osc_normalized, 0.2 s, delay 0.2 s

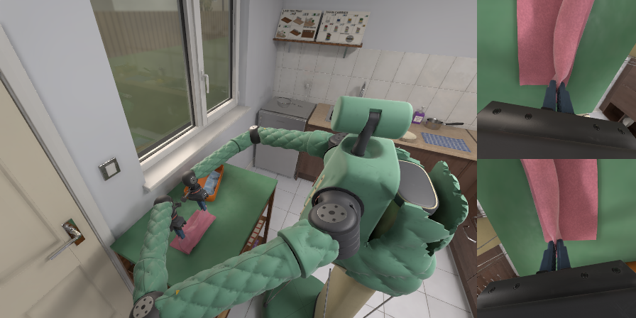R 698 49 875, -34 1 -94, 94 2 -34, 5. L 696 253 877, -34 0 -94, -94 -2 34, 5. Base. Camera 178 721 1824, 34 -74 -58, -90 -43 2

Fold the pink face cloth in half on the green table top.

[0.002, 0.002, -0.002, 0.000, 0.000, 0.000, 0.90, 0.005, 0.005, -0.002, 0.000, 0.000, 0.000, 0.91, 0.000, 0.000, 0.000]
